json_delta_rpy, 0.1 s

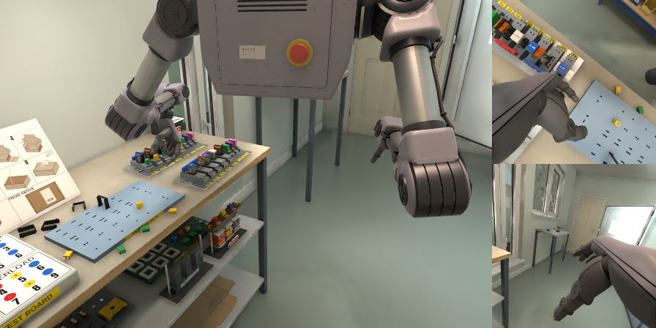R 316 -239 211, 45 39 -81, 89 -17 41, 96, tips 15 -12 123, 26 105 124, 5 106 125, -16 106 122, -40 102 103. L 267 471 124, -76 23 -61, -44 52 74, 33, tips 15 -13 124, 23 -78 126, 5 -44 75, -11 -40 66, -27 -38 60. Base. Camera -769 -149 655, 86 26 -44, 27 -96 -3

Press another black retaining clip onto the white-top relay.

{"left": {"position": {"x": -13.9, "y": 6.2, "z": 0.3}, "rotation": {"roll": 4.6, "pitch": 1.1, "yaw": 4.5}}}
